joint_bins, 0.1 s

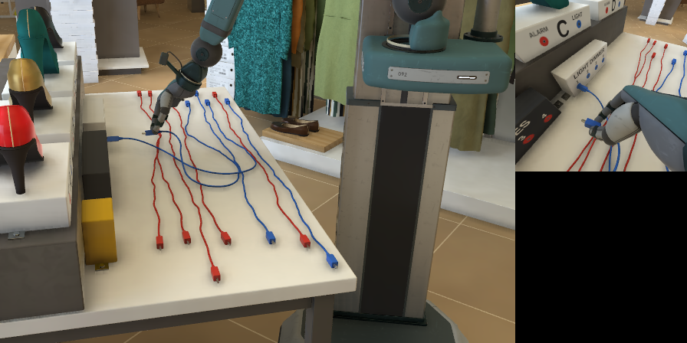R joints 94 55 101 -8 70, 50 -603 77, 55 -29 -78, -79 -49 -37, 2, tips 16 34 124, 16 56 125, 6 45 63. Torso joints 699. Base. Camera 1488 -175 628, -91 -11 -41, -12 99 2

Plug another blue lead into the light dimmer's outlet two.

134 134 114 139 131 0 128 128 128 128 128 128 128 128 128 128 128 128 128
